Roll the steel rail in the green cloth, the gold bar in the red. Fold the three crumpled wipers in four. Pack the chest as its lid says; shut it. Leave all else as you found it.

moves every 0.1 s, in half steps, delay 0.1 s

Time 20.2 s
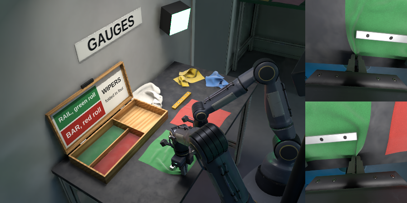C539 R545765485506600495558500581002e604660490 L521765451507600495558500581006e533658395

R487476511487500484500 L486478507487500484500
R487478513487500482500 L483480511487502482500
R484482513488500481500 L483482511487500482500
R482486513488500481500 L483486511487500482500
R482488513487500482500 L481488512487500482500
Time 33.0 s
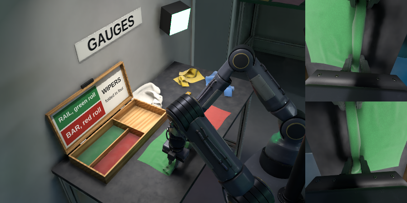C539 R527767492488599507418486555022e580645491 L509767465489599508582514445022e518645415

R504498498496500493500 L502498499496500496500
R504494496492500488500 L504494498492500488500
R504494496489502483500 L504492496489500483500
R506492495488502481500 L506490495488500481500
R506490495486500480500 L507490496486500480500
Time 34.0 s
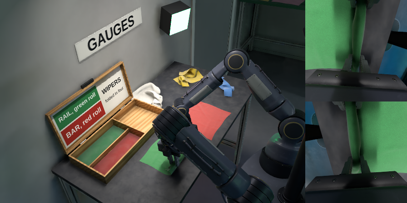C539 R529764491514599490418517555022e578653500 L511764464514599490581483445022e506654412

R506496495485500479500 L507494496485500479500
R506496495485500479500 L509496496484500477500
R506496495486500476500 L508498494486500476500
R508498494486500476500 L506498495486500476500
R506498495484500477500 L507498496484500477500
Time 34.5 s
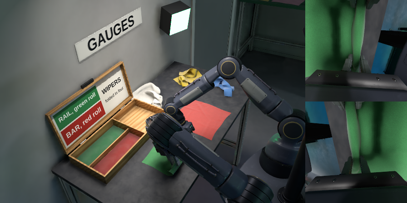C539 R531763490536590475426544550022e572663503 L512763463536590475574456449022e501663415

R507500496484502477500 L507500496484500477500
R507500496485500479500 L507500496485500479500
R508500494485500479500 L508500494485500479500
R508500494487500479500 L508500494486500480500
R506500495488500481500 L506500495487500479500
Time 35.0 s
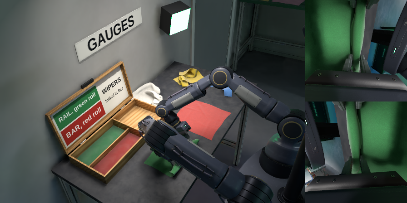C539 R532764489554576463437566542022e566675504 L514764462554575463562434458022e498675420

R509500496488500481500 L509500496488500481500
R509502496487500482500 L509502496487500482500
R506502495487500484500 L509502496488500486500
R506502495491500487500 L506502495491500487500
hold
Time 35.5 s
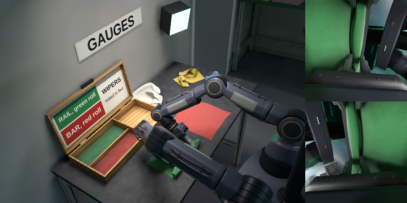C539 R534765488566561455450579534022e561687503 L516765461565561455550421466022e497685424

hold
R502498499500500500500
hold
R502498499500500500510 L502498499499500498510
R502498499500500500506 L502496499499500498506
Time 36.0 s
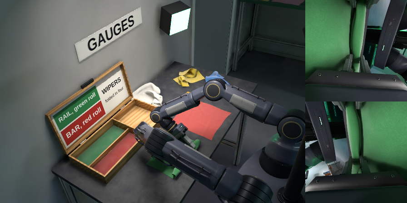C539 R534765488568558454452582532022e561689503 L516765460567558454548418467022e497687425

R500498500500500500510 L500496500500500500510
R500496500
R501502502 L500494500
R499498503 L496498502
R494496505 L494496505
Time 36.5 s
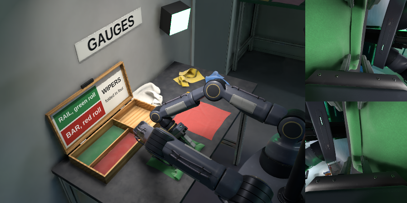C539 R534764488568558454452582532028e560690502 L516764460568557454547418468032e497687425

R490498507 L490496507
R488494508501500502503 L490494507501500502503
R492486506505500506500 L489486505506500508500
R494478505510500515503 L491476504510500515503
R495472503515500521500 L495472503513500521500
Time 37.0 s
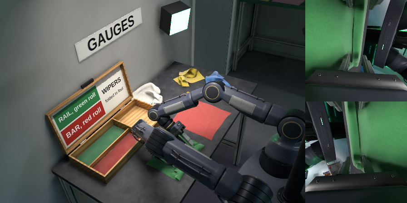C539 R531763490567559455451581533034e560690502 L513762462566560455549420466035e498687425

R495472503516500523500 L496474504516500523500
R496480502517500525500 L496482502517500525500
R500490500517500525500 L500492500517500525500
R504496498518500527500 L504496498518500527500
R507498496519500529500 L507498496519500529500
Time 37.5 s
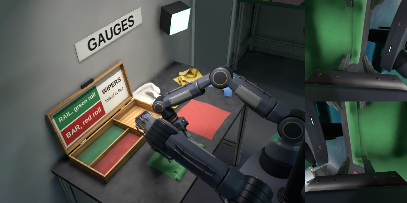C539 R530757490552578465436563544037e567672503 L512757463552578465564437456038e500671419

R511500495519500529500 L510500493521500528500
R510500493519500529500 L510500493521500528500
R508500494520500530500 L508500494519500529500
R508500494519500529500 L509500496518500527500
R507502496518502527500 L507502496518500527500
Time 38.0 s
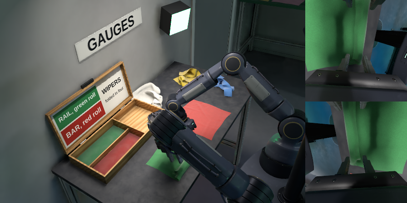C539 R532758489531593479423538552037e577655501 L513758462531592479576462448038e505655412

R505504497518502527500 L504502496518500527500
R505504497518500527500 L504504496518500527500
R504504496517500525500 L504506496518500527500
R503506496516500523500 L505506497517500525500
R504506498516500523500 L504506498516500523500
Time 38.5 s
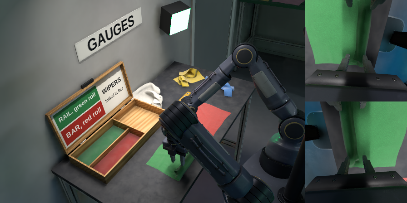C539 R533759488505600496418506557037e585644496 L515759461505600497582494444038e513645408

R505504497514500520500 L504504498514500520500
R504504496511500517500 L504504498510500515500
R502502499507500510500 L504502498506500508500
hold
hold
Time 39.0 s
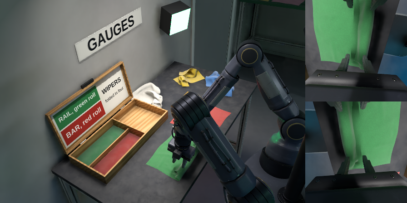C539 R534761488488599508418486556037e586639488 L515761461489599508582513444038e521639410

hold
R507500492498498496500 L507500492497498499500
R513502487495496494500 L514502484496496496497
R515504486494496492500 L518504482495496494500
R514506488496496493500 L515506486495498494500
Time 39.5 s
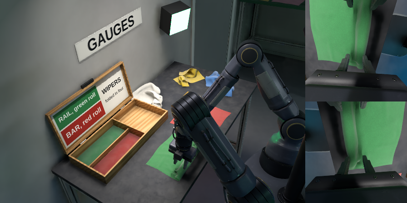C539 R535761486491599505417490555037e586639489 L517761459491599506583511446038e521639410

R510508493498498496500 L511508490
R504510496 L506510495
R502512499 L502512499
R500514500 L500514500
R500514500 L500516500
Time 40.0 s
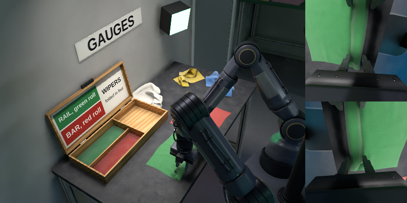C539 R537764485494600504416493554037e585641490 L519764458493600504584508446035e520640411

R500512500 L500514500
hold
R502502499
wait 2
R502498499500500500496 L501500497500500500496
hold
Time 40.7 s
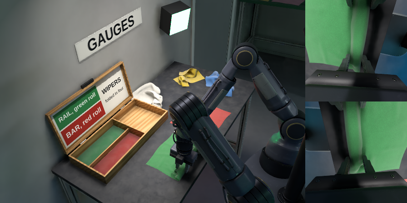C539 R536766485494600504416493554037e583642490 L518766458493600504584508446035e520642413

hold
L502498499500500500496
R502500499500500500496
R502500499500500500496 L502498499500500500496
R502500499500500500496
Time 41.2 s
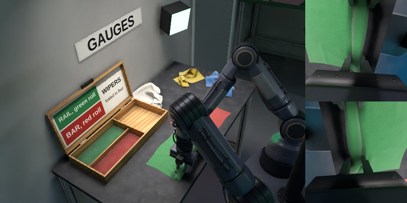C539 R537766485494600504416493554031e583642490 L518766457493600504584508446027e520642413

R499498498500500500496 L502500499500500500496
R499498498500500500496
R502498499500500500496 L500500500500500500496
R502498499500500500496
hold
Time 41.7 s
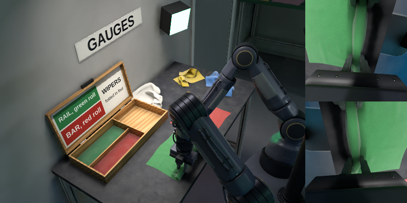C539 R536766485494600504416493554022e583642491 L518766458494600503584507446022e520642413

R502500499500500500496 L502500499
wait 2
R500498500496500491500 L500498500496500491500
R500496500489500483500 L498496501489500483500
R498494501485502479505 L496494502484500477505
R498494501483502475500 L498492501483500475500
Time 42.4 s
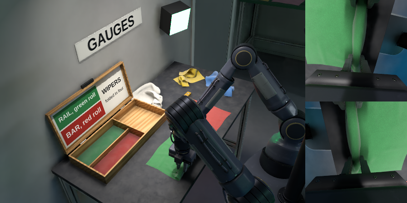C539 R536766485501600500416501554022e582645494 L518766458500600499584500445022e515644411

R498494501481500471500 L498494501484500472500
R498494501481500471500 L496494502483500470500
R498494501481502471500 L496494502480500470500
R500494500480502470500 L498496501480502470500
R500496500479500468500 L499498503479502468500
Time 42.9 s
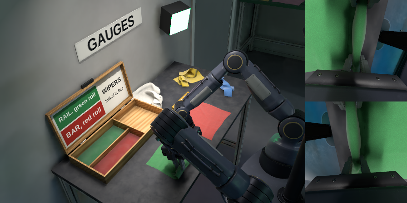C539 R535765486526595483421531552022e577655501 L517765458526595482579469448022e505655411

R498498501480500470500 L496498502480500470500
R498500501481502471500 L496500502482500473500
R500500500482502473500 L498500501483500475500
R500502500484500477500 L498500501484500477500
R500502500486500480510 L498502501486500480510
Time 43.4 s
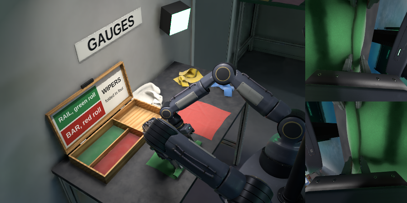C539 R535765486548581467433559546022e568671504 L516765459548582468568442454022e499670417

R500502500492500488505 L500502500490502489505
hold
L504500498500500500500
hold
hold
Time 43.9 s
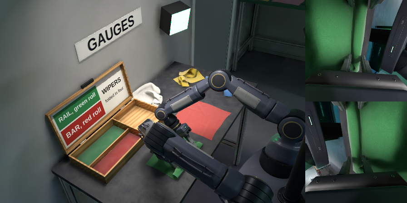C539 R534765487558572461441570540031e565678504 L516765459557572460560431460027e498677420

R502502499502500504505 L500502500502500504505
R497502504509500513500 L495500503509500513500
R492500506516500523507 L492500506516500523507
R490500507516500523500 L490500507516500523500
R492498506513500516509 L489500505511500517503
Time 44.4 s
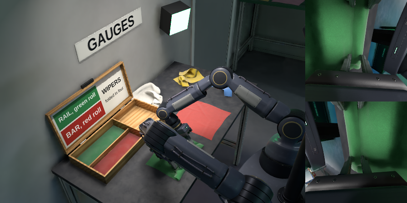C539 R533765487551579465435562544027e567673504 L515765460551579465565438456033e498672419

R490500507510500515500 L489498505510500515500
R490500507512500519503 L490498507512500519503
R492498506514500520500 L492498506514500520500
R492498506514500520500 L494498505514500520500
R492498506513500521500 L492498506514500520500
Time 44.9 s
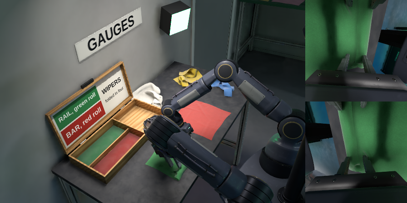C539 R531765489538589475426545550039e571665503 L512765462537589474574455450039e501665416

R494496505513500522500 L492496506513500522500
R496488504516502523500 L495488503514500524500
R498480501517500525500 L500482500517500525500
R504482496521500528500e530442471 L507482496519500529500e529450477
R513486491521500530500e531440464 L513484491520500530500
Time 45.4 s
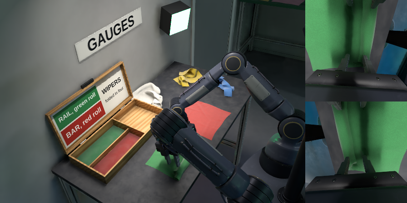C539 R529763491518598488419522555039e577654501 L510763463517598487581479445039e506654412

R521490487519500529500 L518490487519500529500
R521494487518500527500 L518496487518500527500
R513498491511500517500 L513498491513500516500
R504498496
hold
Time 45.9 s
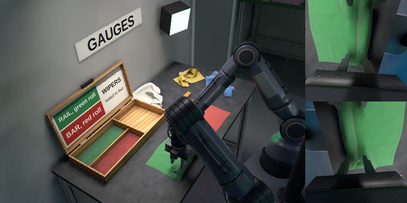C539 R533761488494600504417493556039e584641491 L514761461494600504583507444039e516642409

hold
R506500495498496496500 L512498496498498496500
R509500491496494493500 L519500493496494493500
R507500492495492494500 L519502493495492494500
R505502493495494494500 L517504494495494494500
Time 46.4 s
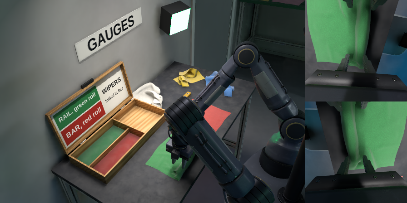C539 R533762487497600502416496554039e584642492 L515761460496600502584504446039e516642409

R504506496497496495500 L512506496
R503510496 L505508497499498498500
R501514497 L501514497
R502518499 L501518497
R502520499 L502520499
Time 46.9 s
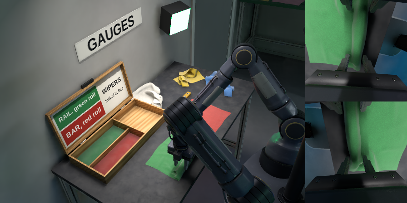C539 R534764486500600500414500551039e583644494 L518764459499600500586500448039e515644410

R502518499 L502518499
R502510499
L500502500
L502498499500500500497
hold
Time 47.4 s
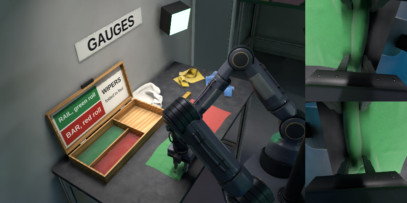C539 R534768486500600500414500551039e580646494 L517767459499600500586500448039e515646413

hold
hold
hold
R502498499500500500493 L500500500500500500493
hold
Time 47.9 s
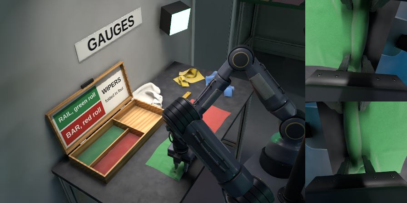C539 R534767486500600500414500551039e580646494 L518767459500600500586500448029e515646413

L502498499500500500493
R502500499 L502498499
R502500499501500502493 L502498499501500502493
hold
R502498499500500500493 L502498499500500500493
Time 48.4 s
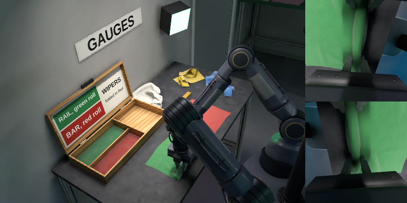C539 R534768486500600500414500551025e580646494 L518768459499600500586501448022e515646413

hold
R502498499500500500493
hold
R502498499500500500493
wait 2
R501498497494500492500 L500498500496500491500
R502496499489500483500 L500496500491500482500
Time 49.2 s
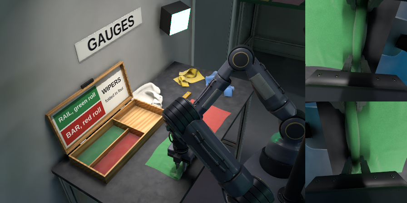C539 R534768486500600500414500552022e581646494 L518768459499600500586500448022e515646413

R498494501487500479500 L498496501487500479500
R500494500487502478500 L498494501485502479500
R500494500485502474500 L496492502483502475500
R500492500483502470500 L496492502484502472500
R498492501481502471500 L496494502484502472500
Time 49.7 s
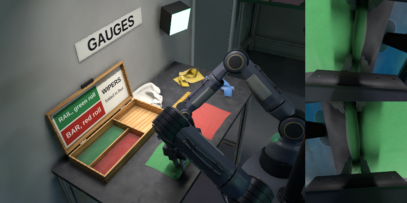C539 R534767487520597488417523551022e577654500 L517766460519597487583477449022e506654412

R498492501481502471500 L496492502483502470500
R498492501480502470500 L496492504480502470500
R498492501481502471500 L495492503480502470500
R499492503481502471500 L496494504481502471500
R497494504482502473500 L496494504482502473500
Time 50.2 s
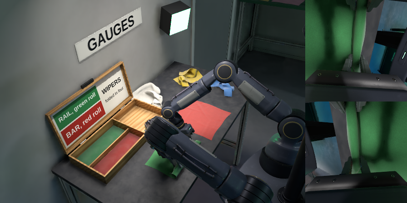C539 R533765487543586472428551547022e569668503 L515765461542586472572449453022e499668416

R496496502482502473500 L496496504483502475500
R498498501483502475500 L495498503484500477500
R498498501487502478500 L496498502485500479500
R499498503488500481500 L497498504487502482500
R500498500493500490500 L500498500493502490500
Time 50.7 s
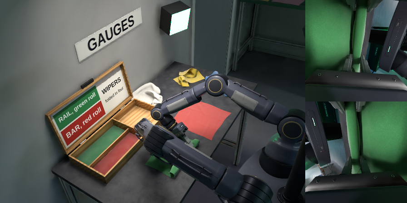C539 R532764488561568458444574538022e562685502 L514764462561568459557427462022e497683423

R502498499 L502498499
R504496498500500500500
hold
L502498499500500500510
L502498499500500500509
hold
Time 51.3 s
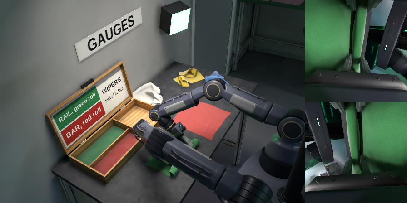C539 R531764488565562456449579535022e560689502 L513764462565562455551422465022e497687425

hold
hold
hold
hold
hold
L493492504501500502500
